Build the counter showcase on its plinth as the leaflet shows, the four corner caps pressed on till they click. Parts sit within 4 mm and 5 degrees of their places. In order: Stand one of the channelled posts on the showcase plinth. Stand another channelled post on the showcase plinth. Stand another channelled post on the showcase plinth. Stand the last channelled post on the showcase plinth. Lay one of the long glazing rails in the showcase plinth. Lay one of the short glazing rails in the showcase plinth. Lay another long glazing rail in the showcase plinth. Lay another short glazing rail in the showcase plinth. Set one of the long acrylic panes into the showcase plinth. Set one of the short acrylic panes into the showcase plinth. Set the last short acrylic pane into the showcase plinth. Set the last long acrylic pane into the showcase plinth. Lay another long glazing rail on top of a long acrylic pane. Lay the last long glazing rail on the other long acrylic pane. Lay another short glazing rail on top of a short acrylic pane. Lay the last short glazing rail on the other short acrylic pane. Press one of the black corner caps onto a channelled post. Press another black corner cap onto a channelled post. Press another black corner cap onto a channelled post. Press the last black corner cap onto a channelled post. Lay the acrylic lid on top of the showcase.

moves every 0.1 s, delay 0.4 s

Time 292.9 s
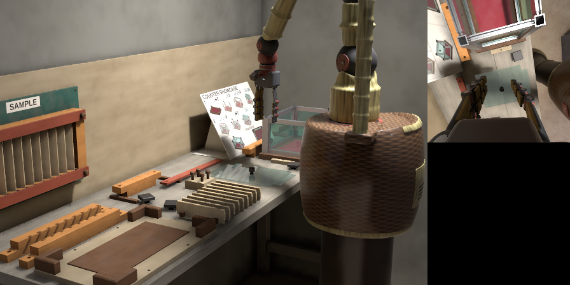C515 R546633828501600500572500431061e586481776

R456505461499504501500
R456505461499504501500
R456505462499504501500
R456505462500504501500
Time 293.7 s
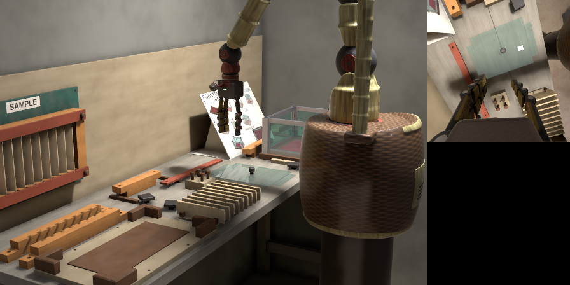C515 R512638798501600501565500424064e566485764

R457509463499504502500
R457510463499504502500
R457511463499503501500
R457511463500503501500
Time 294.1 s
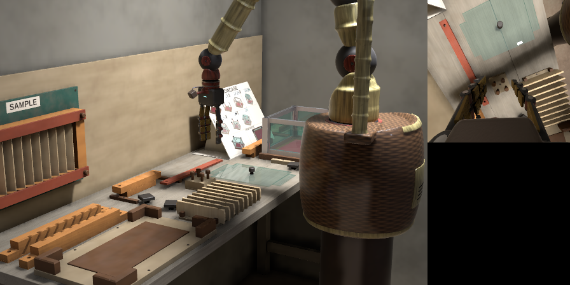C515 R494642782501600501561500420064e555490757

R458513463500503501500
R458515464499503501500
R459517464499503501500
R459519465499503501500
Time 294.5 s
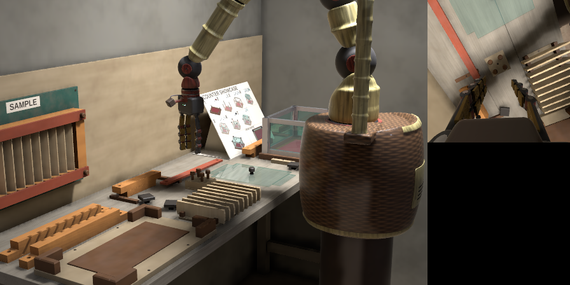C515 R474648765501600501556500417064e543497750

R460521466499503502500
R463524468499503502500
R469525472500503501500
R475524477500502501500
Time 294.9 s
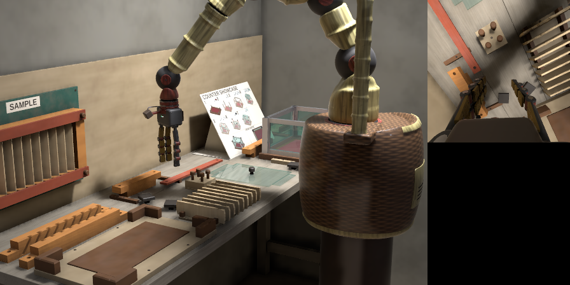C515 R457655750501600501552500415064e531508743

R483518486
R491512493499501501500
R497504498
R500501500
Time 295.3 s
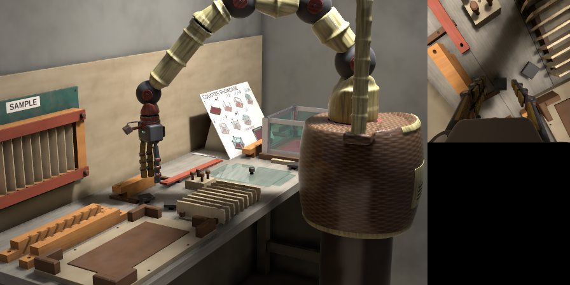C515 R446665740501600501550500413064e522521737

Re501510499
R501498501500500501500
hold
hold
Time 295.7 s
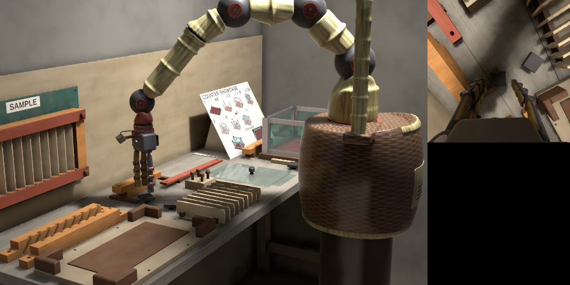C515 R443669738501600500549500413064e519525736

hold
hold
hold
R502498502
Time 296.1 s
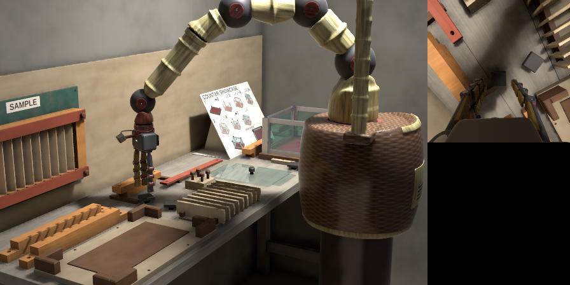C515 R443669738500600500549500413064e520526736

hold
R502498502
hold
hold
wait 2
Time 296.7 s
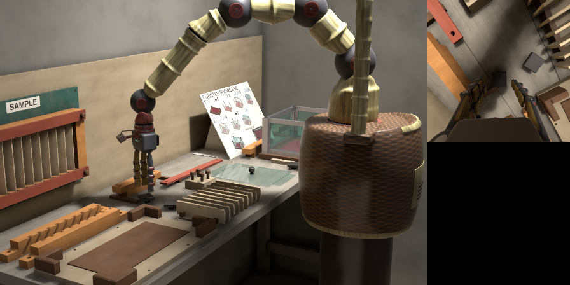C515 R443669738500600500549500413064e520526736

hold
R502506500
R502514499
R502519499
R500516500
R502509500
R502502501
hold
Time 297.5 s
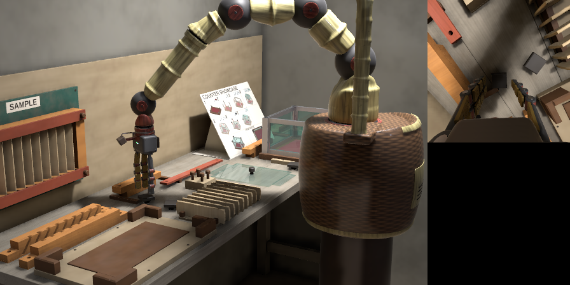C515 R443673738500600500549500413064e519529736

R502498501500500500460
R502498500500500500460
R501498500500500500460
hold
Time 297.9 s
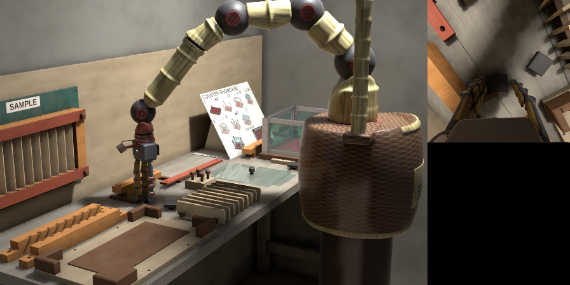C515 R443677738500600500549500413064e518531736

hold
R502498500500500501460
R502498500500500501460
R502498500500500500460
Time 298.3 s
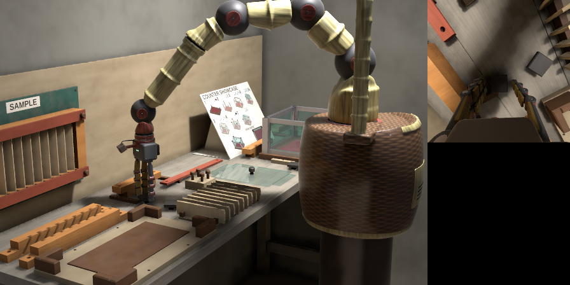C515 R443677738500600500549500413061e518532736

R501498501500500500490
R501498501500500500490
R501498501500500500490
hold
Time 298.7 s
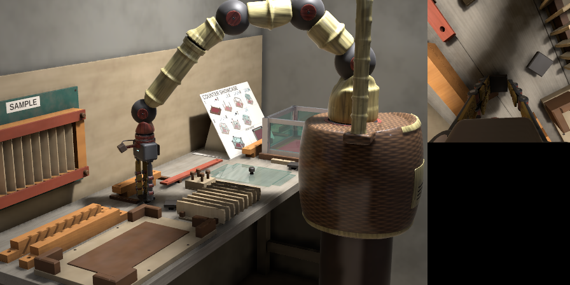C515 R443677738500600500549500413043e518531736

hold
hold
hold
hold
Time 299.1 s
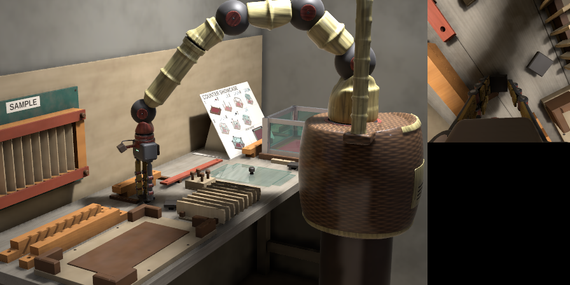C515 R443677738500600500549500413043e518531736

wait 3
R502492500
R502485500
R502475501
R503468503
R508464508500499500500
R514463514
R521464523500498500500
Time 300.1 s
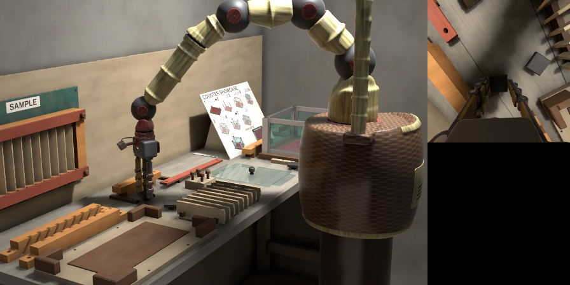C515 R443672738500600500549500413043e519528736

R526466530500498499500
R531470536500497499500
R533472539500497499500
R534475541500497499500
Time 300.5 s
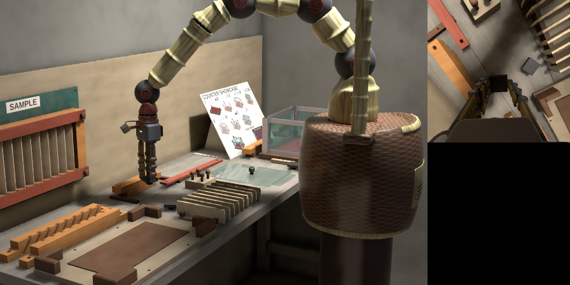C515 R448658743499600500550501414043e526515739

R534478542500497499500
R535480543500497499500
R535481544501497499500
R535483544501497499500
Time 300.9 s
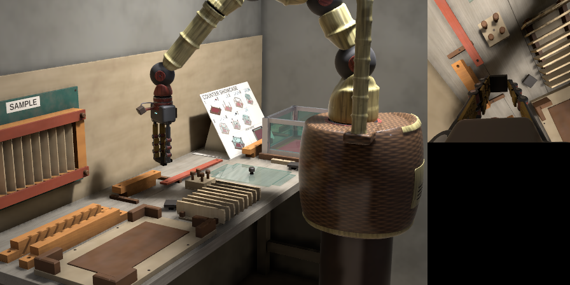C515 R461647758499600500554500416043e537503746

R535484545501497499500
R536486545500496500500
R536487545500496500500
R536488545501496499500
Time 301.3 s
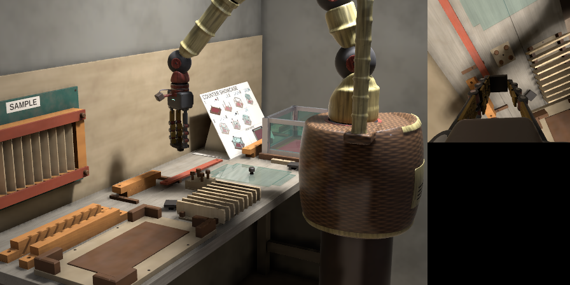C515 R476639778500600500558500418043e547495754

R535487546501497499500
R535489546501497499500
R535489546501496500500
R536491546501496499500
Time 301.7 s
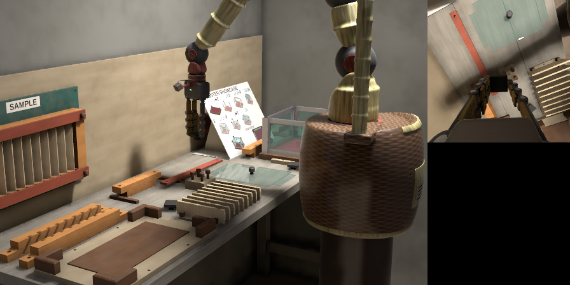C515 R491634796499600500562500422043e557489762

R535491546501496499500
R535492546501496499500
R535492546501496500500
R535493546500497500500
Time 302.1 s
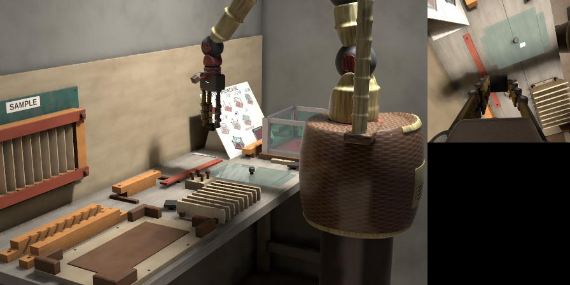C515 R503630812499600500565500424043e565486769

R535493546500497499500
R535494546501496499500
R535494545501496499500
R535495545501496500500
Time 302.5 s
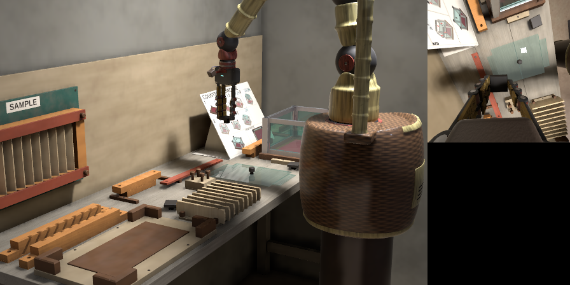C515 R517628831499600499569500428043e572485777

R535495545501497500500
R535496544501497499500
R535496544501496499500
R534496545501496499500
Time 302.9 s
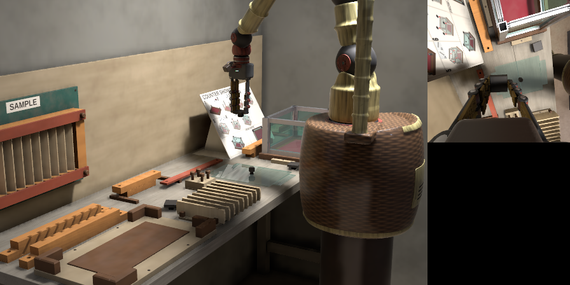C515 R532626850499600499573500432043e578487786

R535497544501497500500
R535497544501497500500
R535498544501496500500
R534498544501496499500
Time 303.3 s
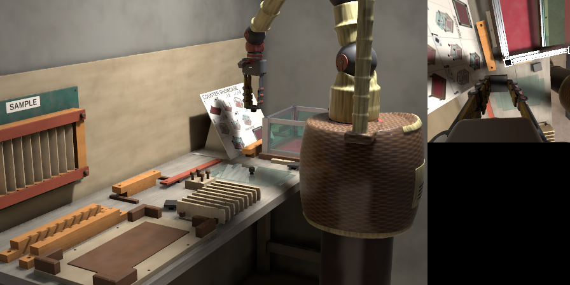C515 R546625869500600499577500436043e584490795

R534499544501497499500
R535499544501497499500
R535499544501497500500
R535500543501497500500
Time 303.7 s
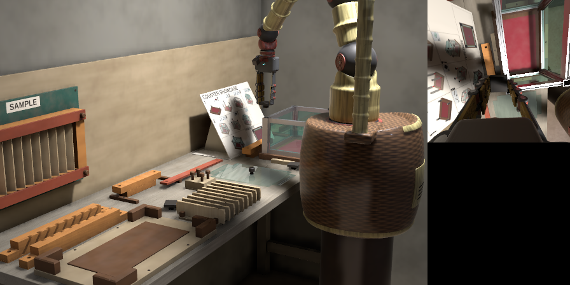C515 R561625888499600499580500440043e590495806

R535501543501497500500
R535502543502497500500
R534503542502497500500
R530505536
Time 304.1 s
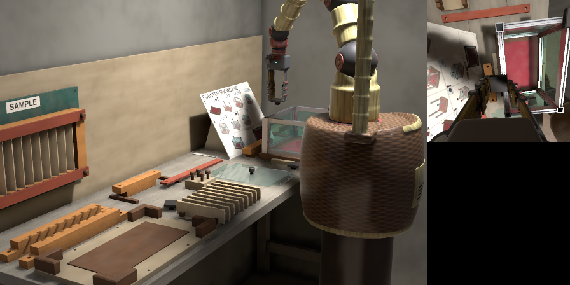C515 R575626907500600499582500443043e596504817

R525506530501498499500
R517506520
R511504511
R505501503
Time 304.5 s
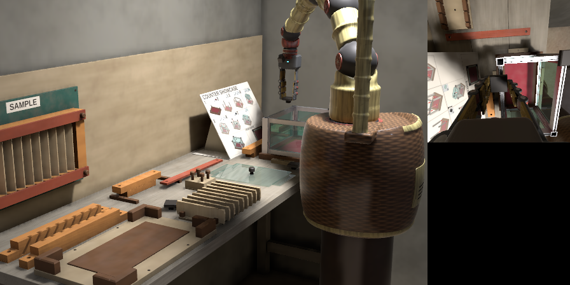C515 R590628926499600499584500446043e602515828

hold
hold
hold
hold
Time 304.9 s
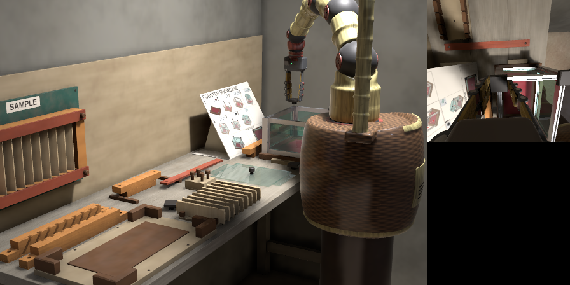C515 R594631931500600500585500447043e604521832

hold
R500498497
R499498496
hold
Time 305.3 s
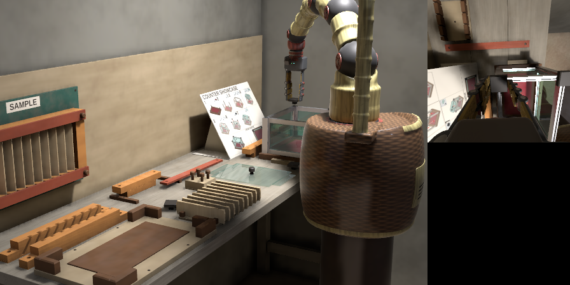C515 R594630931500600500585500447043e604522832

hold
hold
hold
hold
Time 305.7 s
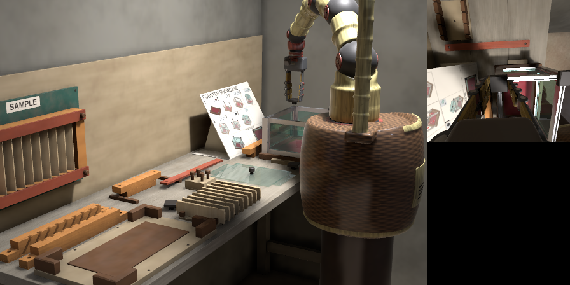C515 R594631930500600500585500447043e604521832

R501497498
hold
hold
hold
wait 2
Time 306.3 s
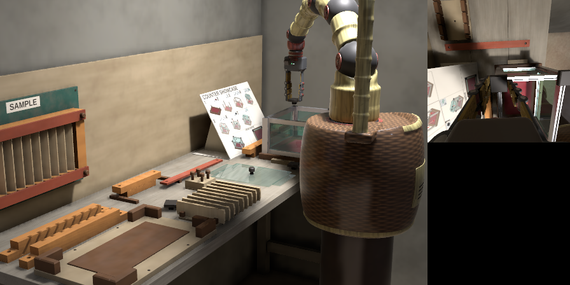C515 R594630930500600500585500447043e604521832

hold
R500501498
R500505498499500501500
R501507498
R501507499
R501507498
R501507497
R501504498
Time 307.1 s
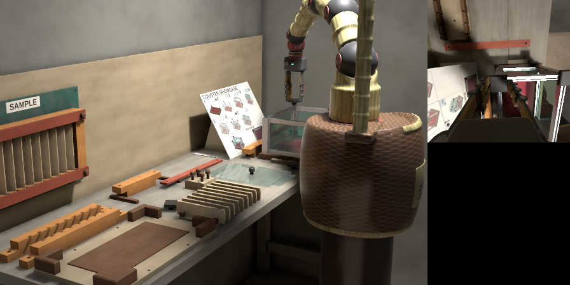C515 R594633930499600499585500447043e604523833

Re498513502
hold
hold
R500502498
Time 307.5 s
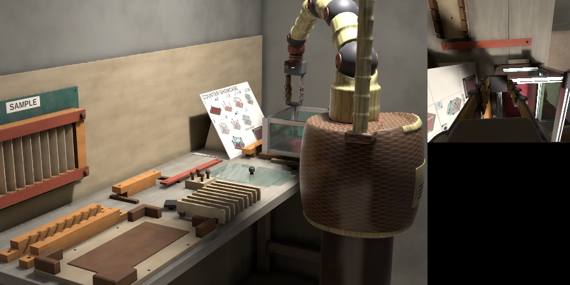C515 R594636930499600499585500447043e604524833

R500504498
R500507498
R501510498
R501512498
R501513497
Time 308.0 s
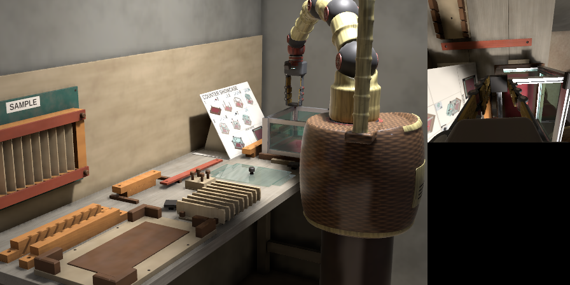C515 R594636930499600499585500447043e604525833

hold
hold
R500513497
hold
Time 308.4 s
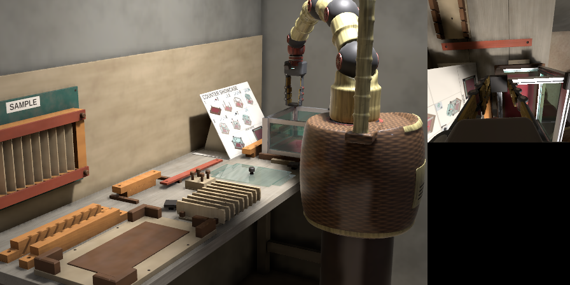C515 R594636930499600500585500447043e604527834

hold
R501508497
R501504497
R501501497
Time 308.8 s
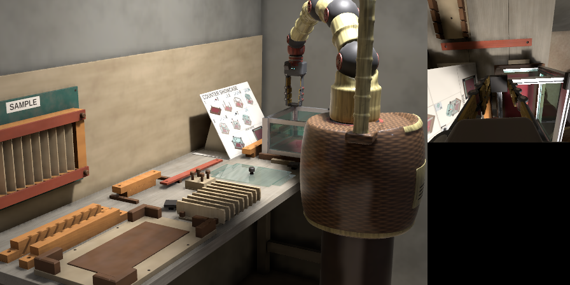C515 R594636930500600499585500447043e604527834

R500498497
R500497497
R501496497
R501496497501500500500
hold
